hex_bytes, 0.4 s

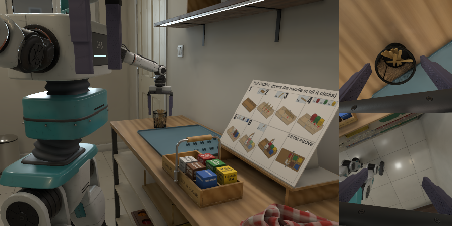R -114 15 455, 0 100 0, -11 0 -99, 128. L -55 343 1577, 0 100 0, 99 0 -12, 116. Base. Camera 432, 0 21 98, 100 -1 0

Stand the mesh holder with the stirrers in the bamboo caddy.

8008008008008008000007FD80281D7E97F27FE544800800800
